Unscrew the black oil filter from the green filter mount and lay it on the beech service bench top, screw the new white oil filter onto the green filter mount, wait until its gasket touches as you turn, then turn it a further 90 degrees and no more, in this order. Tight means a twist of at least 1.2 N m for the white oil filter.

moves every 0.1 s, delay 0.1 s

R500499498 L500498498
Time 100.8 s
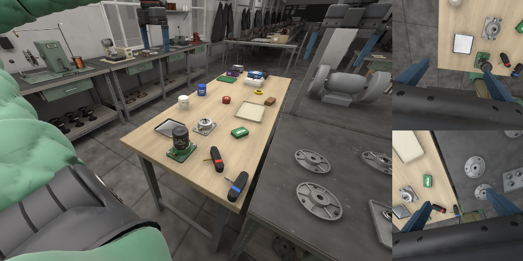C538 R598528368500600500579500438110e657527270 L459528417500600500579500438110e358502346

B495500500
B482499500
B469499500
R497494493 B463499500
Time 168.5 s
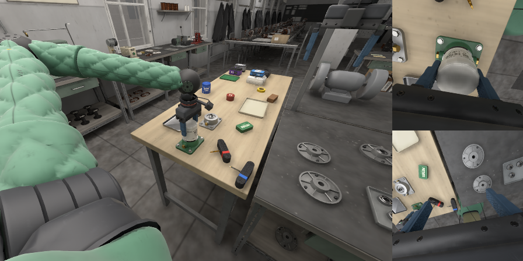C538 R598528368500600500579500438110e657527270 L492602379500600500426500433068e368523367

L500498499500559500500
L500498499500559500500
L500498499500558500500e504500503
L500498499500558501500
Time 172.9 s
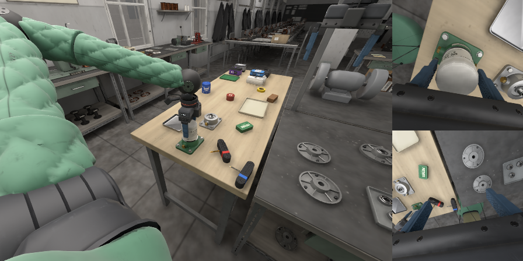C538 R598528368500600500579500438110e657527270 L492601379499600500526500597071e373508365

L500499499500522500460
L500499499500545500490
L500499499500557500490
L500499499500559500490e500512506
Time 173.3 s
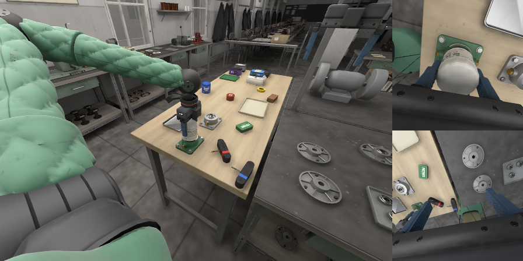C538 R598528368500600500579500438110e657527270 L492601379499600500567501574068e372510365

L500499499500559500500
L500499500500558500500
L500499500499560500500
L500499500499560500500e501508505
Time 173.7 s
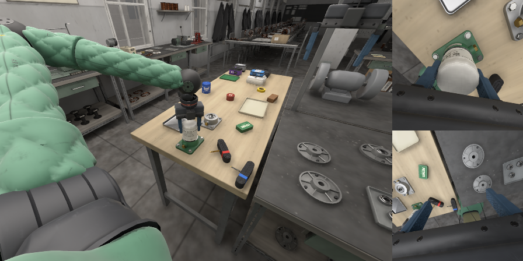C538 R598528368500600500579500438110e657527270 L492601379500600500600500499068e371514366

L500499500499559500500
L500499500500559500500
L500499500500559500500e502505504
L500499499500559500500
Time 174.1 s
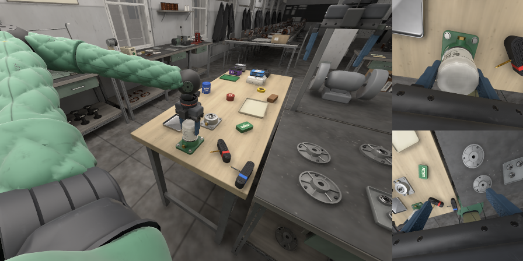C538 R598528368500600500579500438110e657527270 L492602379500600500566500425068e370518367

L500499499499559500500e505506505
L501499499499559500500
L501499499499559500500
L501499499500558500500e504502504
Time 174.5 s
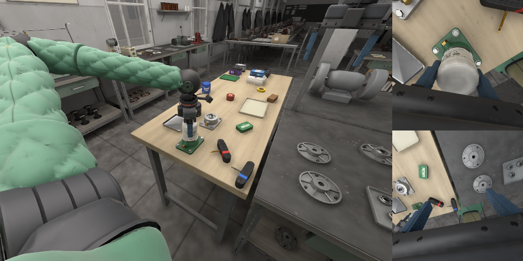C538 R598528368500600500579500438110e657527270 L492602379500600500490500401068e369521367

L500499499499560500500
L500499499499560500500
L500499499499560500500e504502504
L500499499499559501500
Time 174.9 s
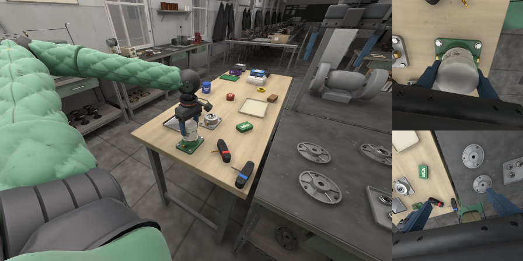C538 R598528368500600500579500438110e657527270 L492602379500600500419500442068e368523367

L500499499499558501500e505501505
L500499499499559501500
L500499499500559501500
L500499499500559501500
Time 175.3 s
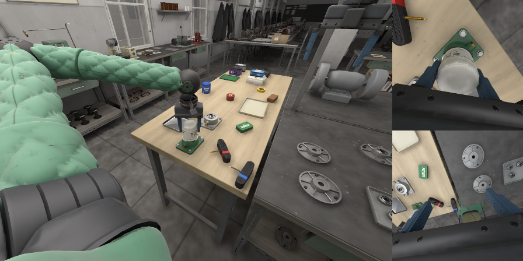C538 R598528368500600500579500438110e657527270 L492602379500600500402500521068e368525368

L500499499500559501500e504500504
L500499499500559501500
L500499499500558501500
L500499499500555501500
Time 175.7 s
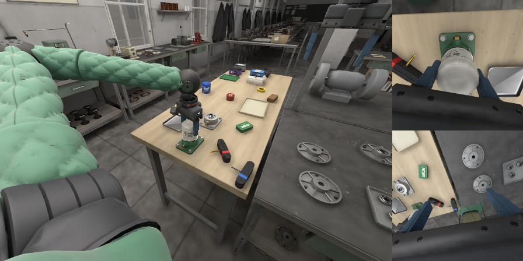C538 R598528368500600500579500438110e657527270 L492602379500600500449500586068e368526368

L500499499500536501500e504498504
L499499499500515501500
hold
hold
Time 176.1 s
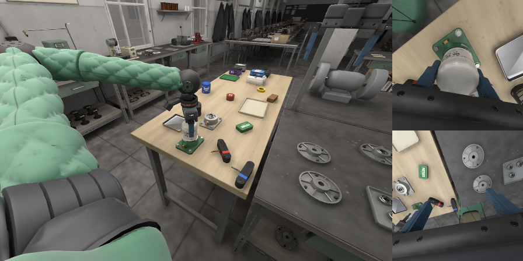C538 R598528368500600500579500438110e657527270 L492602379500600500480500598068e368527368

L500499499500498501514
L500498499500494501511
L500498499501475501500
L500498499501455500500
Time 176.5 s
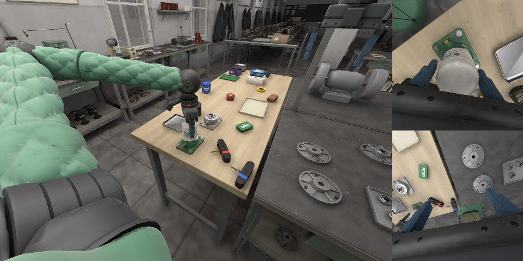C538 R598528368500600500579500438110e657527270 L492602379499600500466500594082e368526368

L500498498500444500500e503495502
L499498498500442500500
L499499499501441500500
L500499499501442500500e507494503
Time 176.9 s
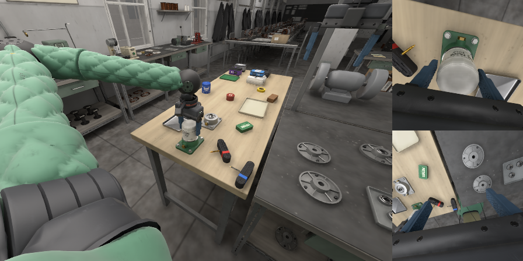C538 R598528368500600500579500438110e657527270 L492602379500600500408500539079e368525367

L500498498500442500500
L500498498500442500500
L500498499500442500500e506492502
L500498499501441500500
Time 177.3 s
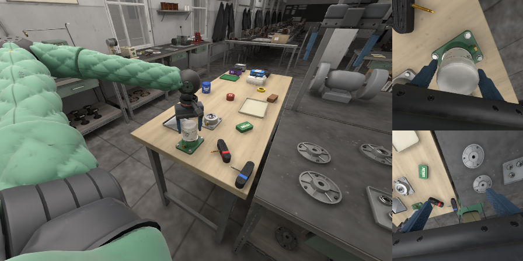C538 R598528368500600500579500438110e657527270 L492602379500600500409500459079e368524367

L500498499501441500500
L500498499500441500500e507493503
L500499498500442500500
L500499498500441500500
